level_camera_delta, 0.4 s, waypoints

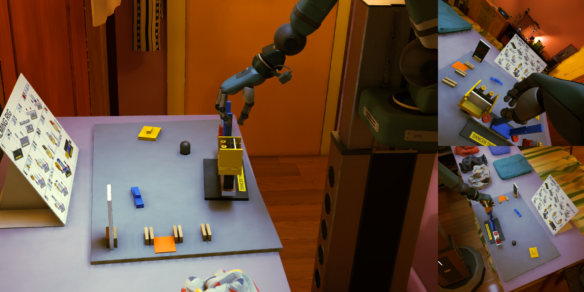R 61 653 1401, -2 100 0, -100 -3 4, 13, tips 15 33 125, 24 61 125, 6 61 126. Base. Camera 885, 2 46 89, 100 -4 0

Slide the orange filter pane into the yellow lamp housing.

R500500500500500500532t500467501i496535501m499480465 B500500500
